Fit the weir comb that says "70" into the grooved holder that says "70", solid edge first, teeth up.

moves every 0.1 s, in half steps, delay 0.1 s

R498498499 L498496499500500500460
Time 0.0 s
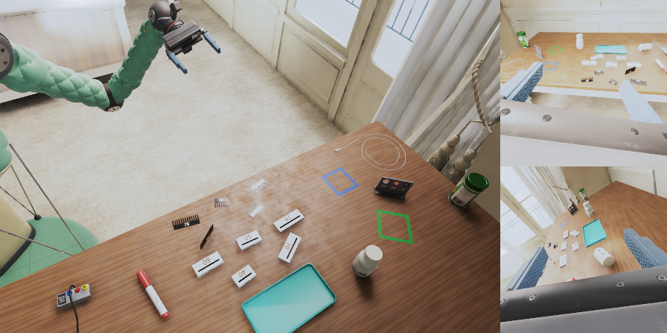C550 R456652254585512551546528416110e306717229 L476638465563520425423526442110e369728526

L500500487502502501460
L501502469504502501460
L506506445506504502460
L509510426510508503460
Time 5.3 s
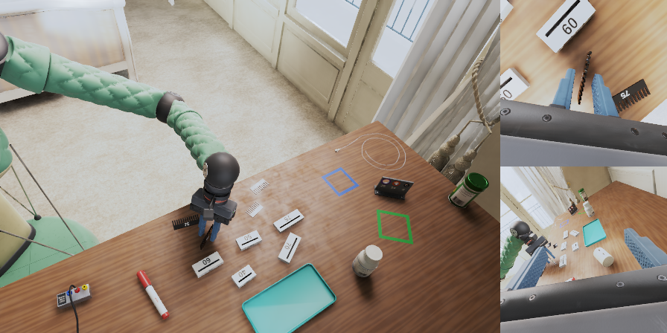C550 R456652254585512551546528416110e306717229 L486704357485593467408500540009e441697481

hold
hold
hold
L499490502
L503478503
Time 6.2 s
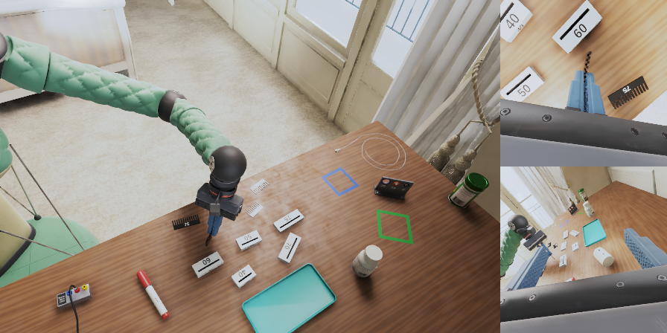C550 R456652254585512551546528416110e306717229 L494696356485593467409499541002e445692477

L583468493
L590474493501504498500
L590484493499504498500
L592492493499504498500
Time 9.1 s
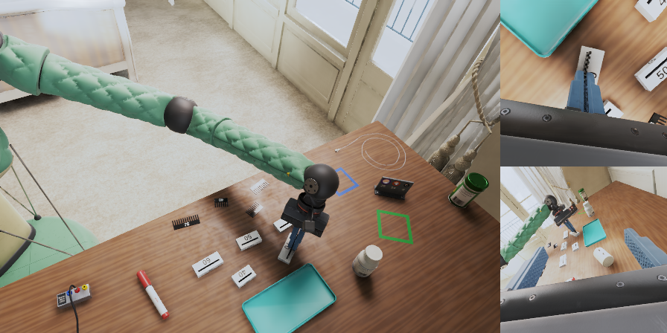C550 R456652254585512551546528416110e305717229 L545703351483593467411500546002e458675448

hold
hold
L499498502
hold
hold
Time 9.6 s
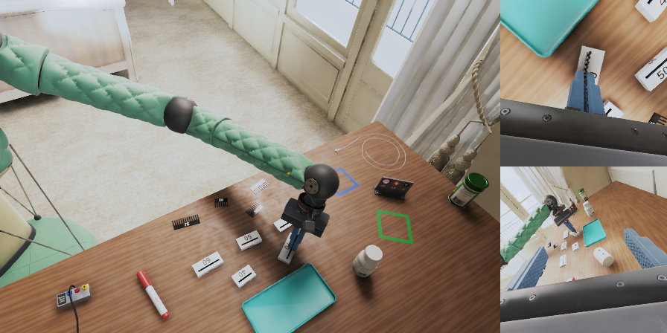C550 R456652254585512551546528416110e305717229 L545703351483593467411500546002e458674448

hold
L497496503
hold
hold
hold
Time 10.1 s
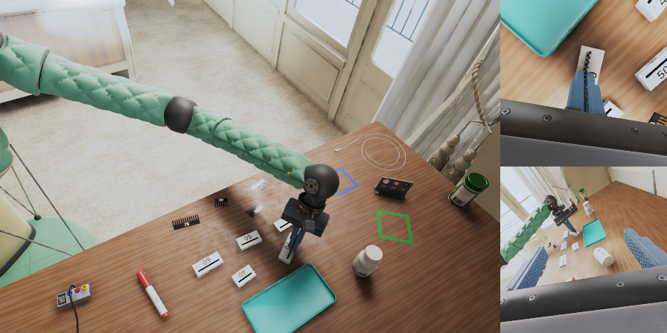C550 R456652254585512551546528416110e305717229 L545703351483593467411500546002e457675448

hold
L498498501500500500528
L498500501
L498502501
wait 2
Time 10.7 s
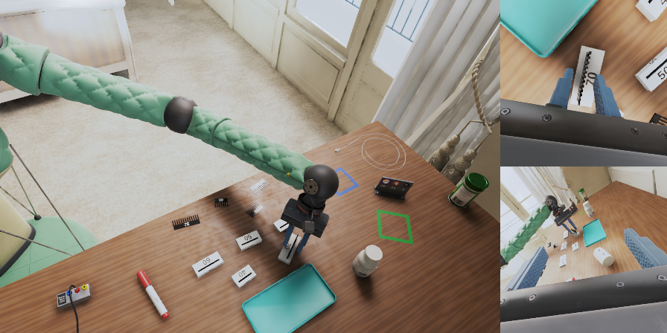C550 R456652254585512551546528416110e305717229 L545704351483593468411500546030e457675448

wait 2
L499496502
L499494502
hold
L497488503
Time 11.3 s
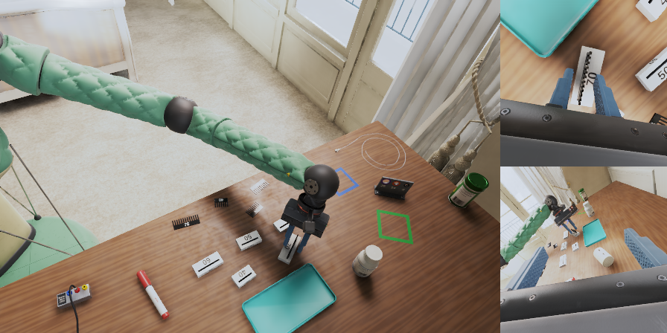C550 R456652254585512551546528416110e305717229 L545704351483593467411500546030e458675448

L499476504
L501458504
L500444506
L503430511
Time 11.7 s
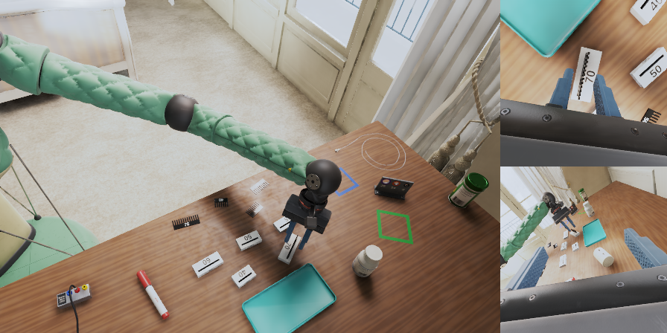C550 R456652254585512551546528416110e305717229 L545696351483593467411500546030e459671449

L506422516
L505428518
L504446516
L503466511
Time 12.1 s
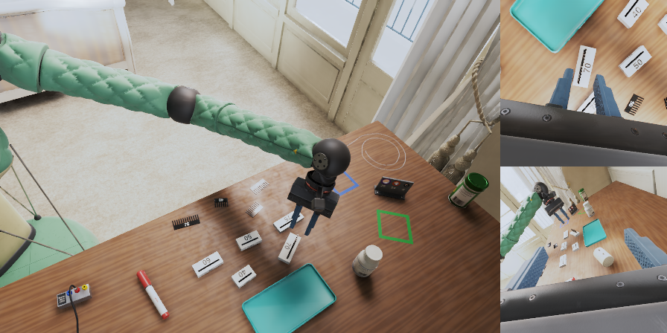C550 R456652254585512551546528416110e305717229 L546682354483593467411500546030e461664450

L503482505
hold
hold
L497498503
hold
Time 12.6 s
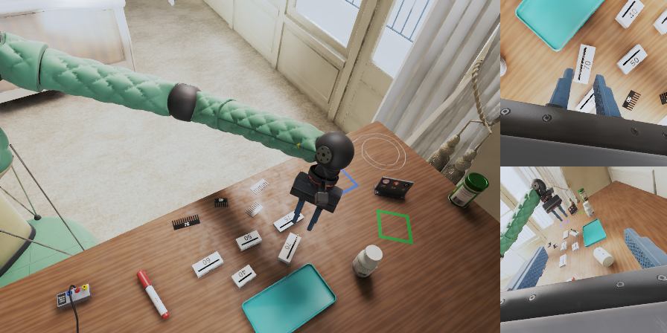C550 R456652254585512551546528416110e305717229 L547680355483593467411500546030e461663450

hold
hold
hold
hold
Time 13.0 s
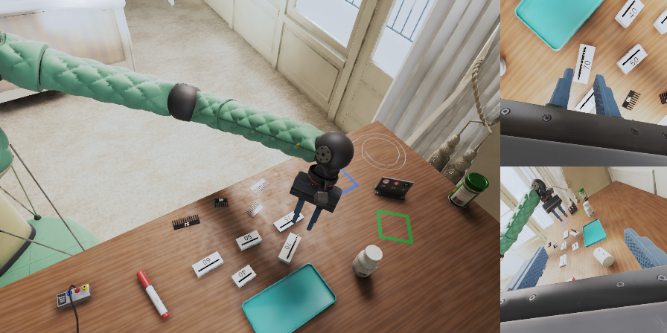C550 R456652254585512551546528416110e305717229 L547680355483593467411500546030e461663450

hold
hold
hold
hold
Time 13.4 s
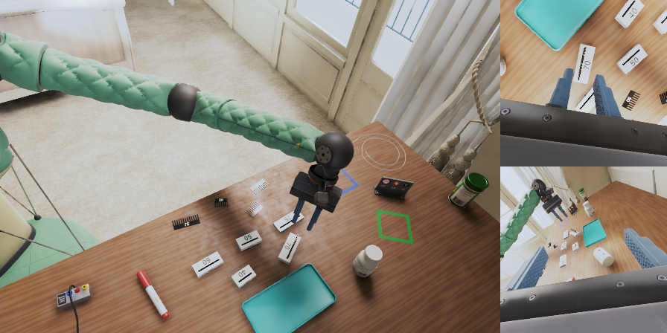C550 R456652254585512551546528416110e305717229 L547680355483593467411500546030e461663450

done
